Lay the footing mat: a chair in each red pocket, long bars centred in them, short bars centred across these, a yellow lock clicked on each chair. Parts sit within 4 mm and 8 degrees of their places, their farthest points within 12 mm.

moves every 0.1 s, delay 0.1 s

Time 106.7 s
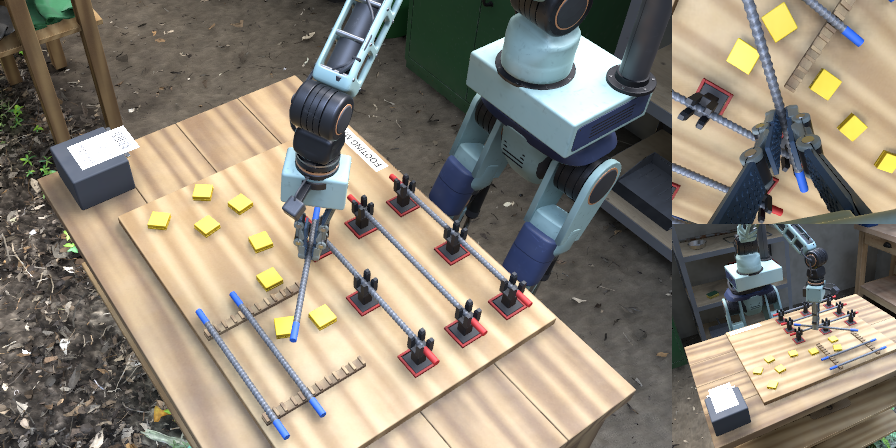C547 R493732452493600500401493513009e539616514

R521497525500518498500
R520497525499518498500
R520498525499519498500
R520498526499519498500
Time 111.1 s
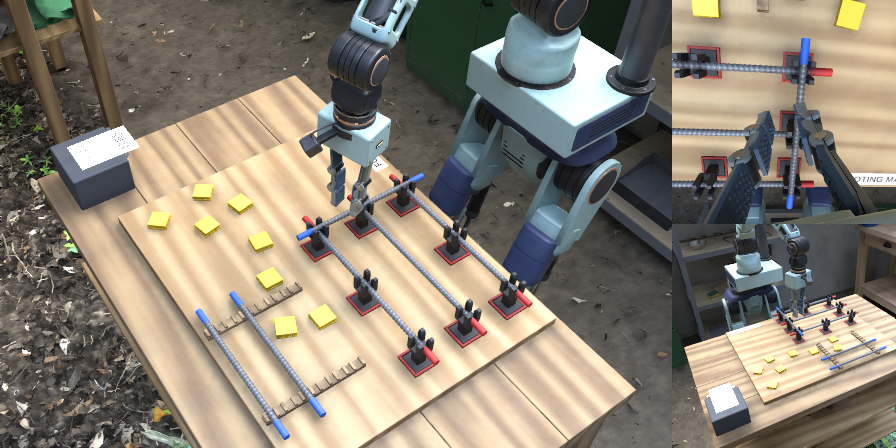C547 R505726470495600504417494555026e553602524

R479507474501482503500
R479508474501482504500
R478507474500482504500
R479507475500483503500
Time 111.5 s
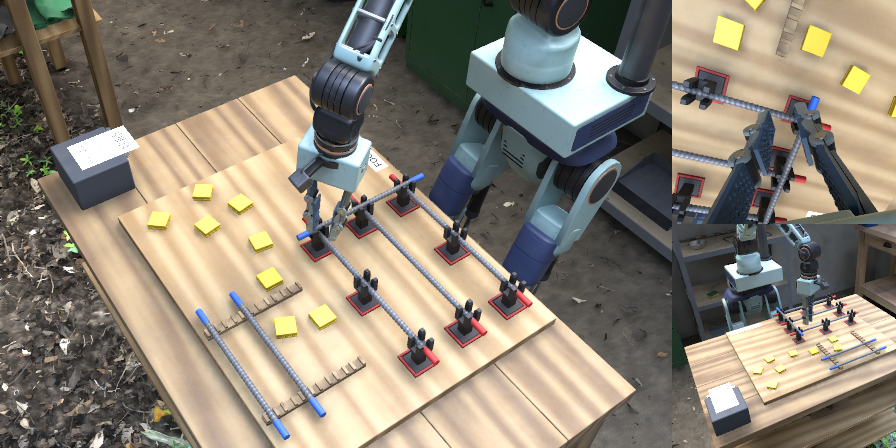C547 R496729459490599504406489531026e545610517

R479507475500483503500
R479508474500482504500
R479507474500482504500
R479507474500482504500
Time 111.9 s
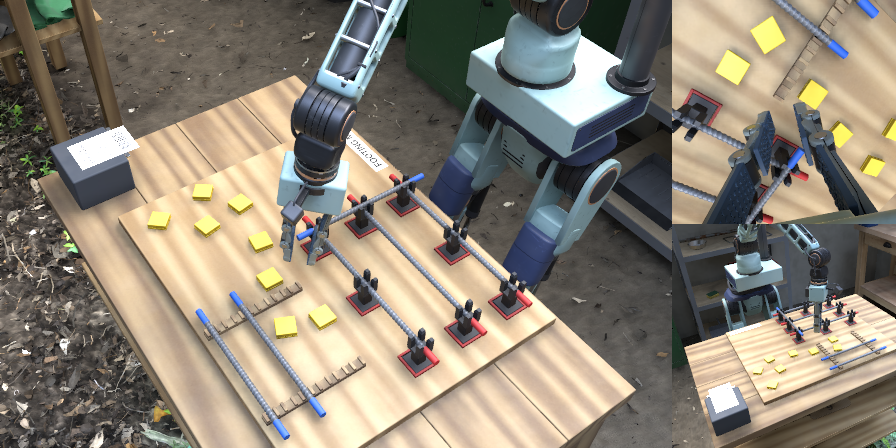C547 R487732447485599501401485505026e539618511

R478507475499483504500
R479507475499483504500
R480507475499483504500
R479507474498482504500
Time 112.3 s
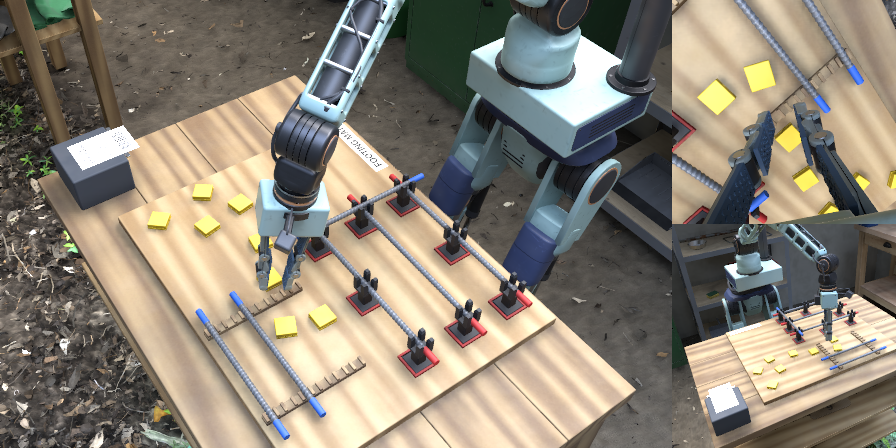C547 R478735436480598496404480479026e534627506

R479507475498483503500
R480507476498483503500
R481507476499484503500
R481506477499487503500
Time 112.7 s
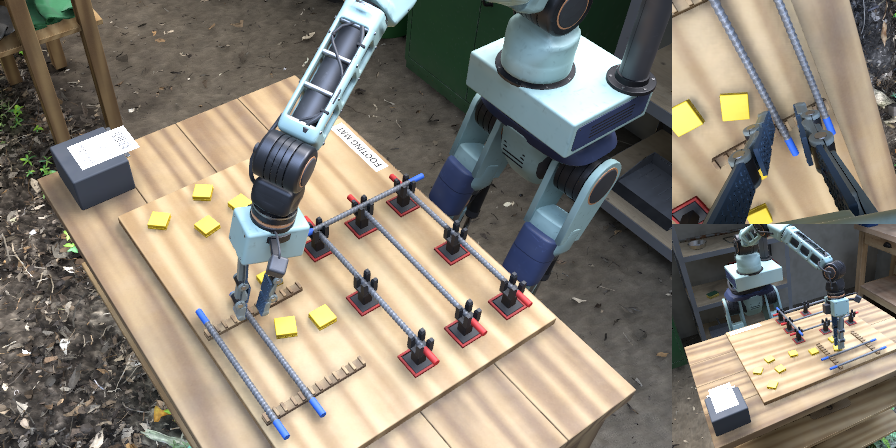C547 R469738425479597489414476455026e529637503

R483506478498490502500
R486505482498494501500
R488504486499497501500
R492503491500498501500
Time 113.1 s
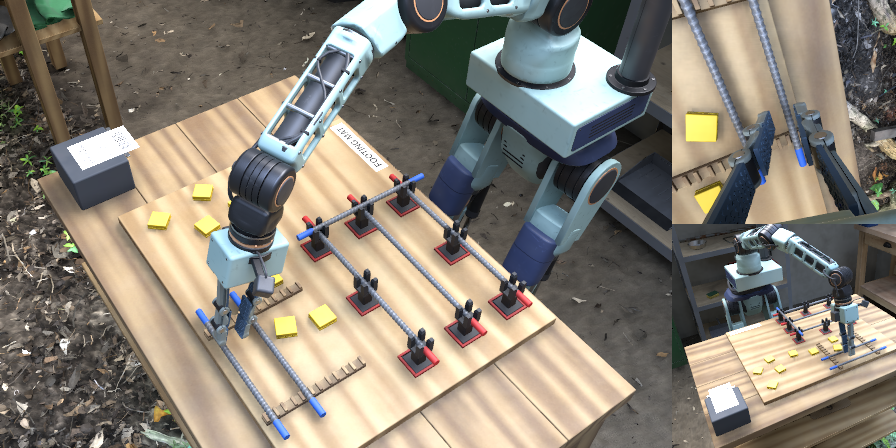C547 R462741416479596484421473445026e526650498

R497501495
R499500499
hold
R499500500
hold
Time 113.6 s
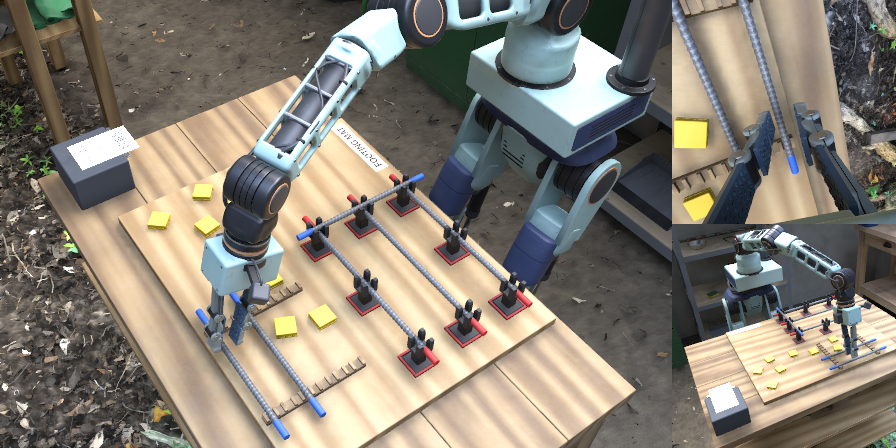C547 R461741415478596484422473444026e527654495

hold
R500510500
R500519501
R500522501
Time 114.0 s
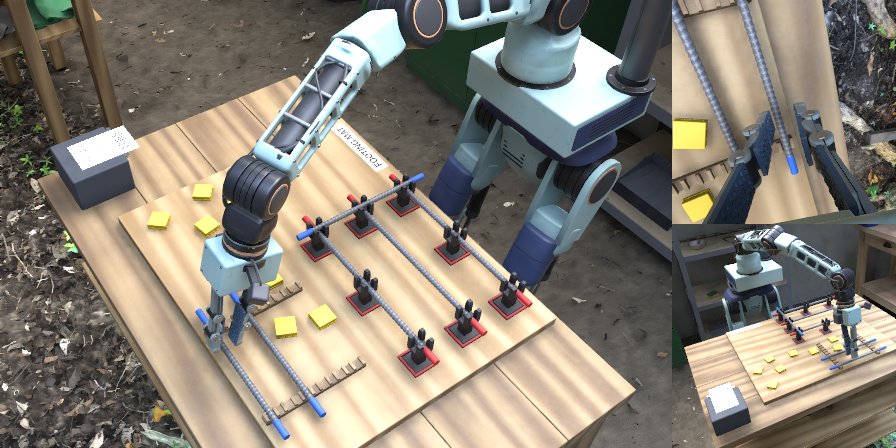C547 R461743415478596484422473444026e526655495

R499516500
R500508500
hold
R500500500
